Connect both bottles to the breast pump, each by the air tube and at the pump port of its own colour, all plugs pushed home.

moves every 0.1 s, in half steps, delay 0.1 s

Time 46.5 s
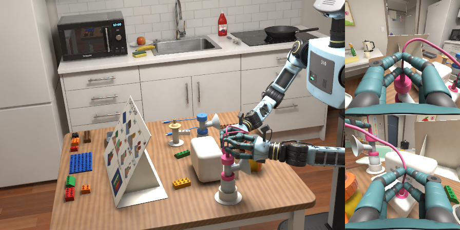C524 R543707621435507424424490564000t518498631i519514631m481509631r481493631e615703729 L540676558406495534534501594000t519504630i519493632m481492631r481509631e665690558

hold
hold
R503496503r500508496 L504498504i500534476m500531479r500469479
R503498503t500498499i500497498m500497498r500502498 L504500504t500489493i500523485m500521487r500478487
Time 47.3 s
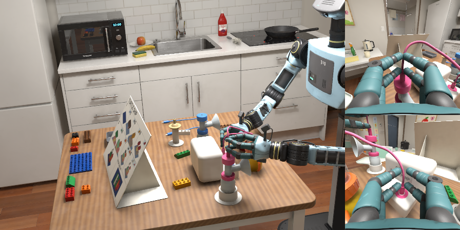C524 R544706621435507424424490564015t518486631i519517630m481514631r481486631e616703731 L541675558406496534534501594000t519509629i519493629m481490630r481510630e667689558

R542480535507490495500 L575488479494502489500t500537500i500462501m500461500r500539500
R544470529511482491500m500502500 L588486482492504482500t500528499i500469499m500470499r500531499
R544458523518474486500 L592486499487506472500i500481500r500518500
R542452525523470480500e397374577 L588490522484508467500t500506500m500493500
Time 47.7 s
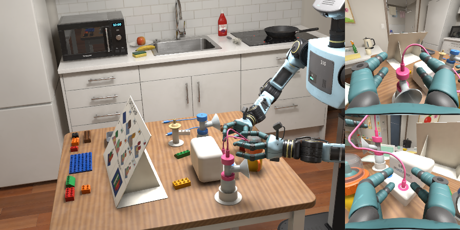C524 R550703627439511421421490560035t518474631i519526631m481526631r481474631e613699741 L553674554406501534534501594073t519546631i519457632m481455631r481545631e678685554

R539448532528470477500 L579492547481510461500i500496500
R532444545531472477500 L573496563481510459500
R522438560534480477500 L568500574479510457500
R513432573537488477500 L568504580479510457500
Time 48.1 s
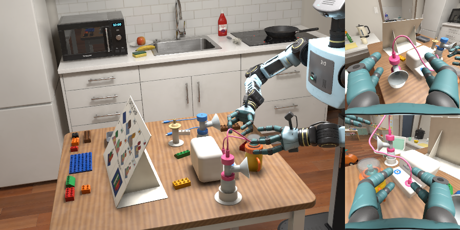C524 R557695631455528415411492545036t518474631i519526631m481526631r481474631e597678752 L566673559410524537538503592088t519552631i519448631m481448631r481553631e691671549

R500428584537498477500 L563510586478510456500r500499500
R489426590535508475500e499368550 L559516593479510454500
R480428595533518476500e511396542 L554522599479508454500
R476430596531526477500e516416536 L550528601479508454500
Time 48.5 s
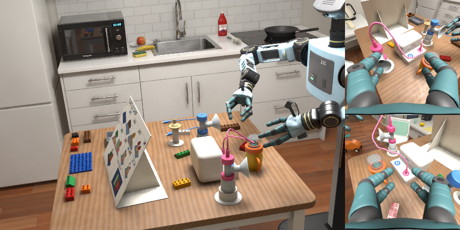C524 R557684644462550422409495541036t518474631i519526631m481526631r481474631e592654762 L577675573421549537544503590088t519552631i519448631m481448631r481552631e695663547

R473432596527530479500 L542534600481508459500
R473434594524534479500 L529540596484508464500
R474438589521534479500 L512548589487506472500
R476444583519534482500 L494554578490504481500
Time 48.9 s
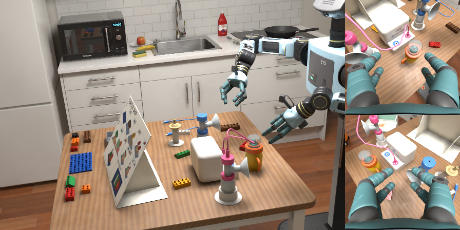C524 R552674660458566438416498554036t518474631i519526631m481526631r481474631e596642768 L584681590438570534548501588088t519552631i519448631m481448631r481552631e688653543

R483456568515528484500 L486548560495504488500
R487466550511522488500 L487538542
R493478529 L491522525500502497500
hold
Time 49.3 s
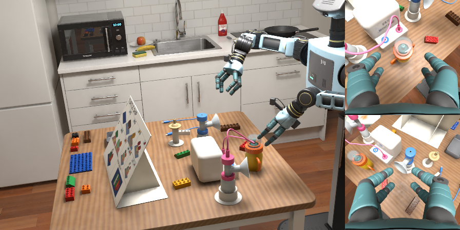C524 R549666672456575451426500567036t518474631i519526631m481526631r481474631e598637770 L582689600445577532550500587088t519552631i519448631m481448631r481552631e675641540

hold
hold
hold
hold
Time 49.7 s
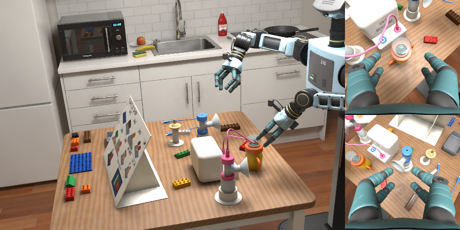C524 R548665673455577453428500569036t518474631i519526631m481526631r481474631e598637770 L581691602446578532551500586088t519552631i519448631m481448631r481552631e673639540

hold
hold
R503500500 L501500499
hold
hold
L503500500
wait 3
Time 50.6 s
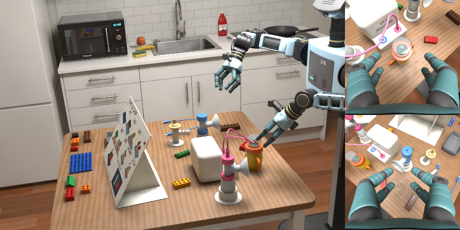C524 R548665673455576453428500569036t518474631i519526631m481526631r481474631e598637770 L581691601446578532551500586088t519552631i519448631m481448631r481552631e673640540

L497504506499492499500
L491512510497484497500
L485522519497472495500
L479528527495464493500
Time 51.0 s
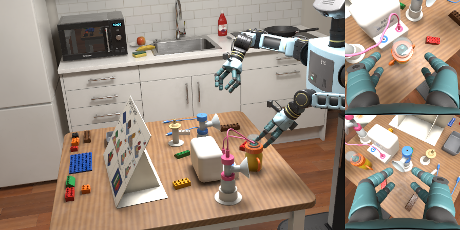C524 R548665673455576454428500569036t518474631i519526631m481526631r481474631e598637770 L580692602445578528546500589088t519552631i519448631m481448631r481552631e671638540

L476534527497466495500e404438527
L473536524498474496500e410440532
Re500494500 L471540517e422452533
L472540513e434462532
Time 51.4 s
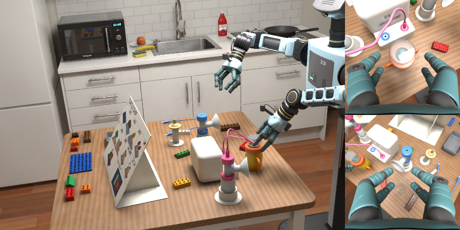C524 R548665673455577454428500569036t518474631i519526631m481526631r481474631e598637770 L576698606444581517529501596088t519552631i519448631m481448631r481552631e657628543

L476536508500498500500e446474527
L483528507e459484522
L490516505
L497508503
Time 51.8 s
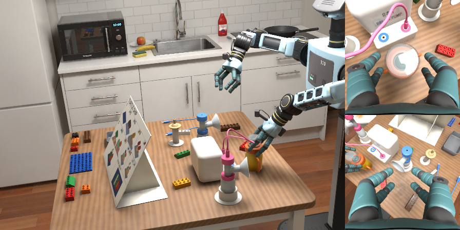C524 R548665673455576453428500569036t518474631i519526631m481526631r481474631e598636770 L571704607444581516528500596088t519552631i519448631m481448631r481552631e647623548

hold
Lt500494500i500505500m500506500r500495500
Lt500488500i500511500m500512500r500489500
Lt500488500i500511500r500489500
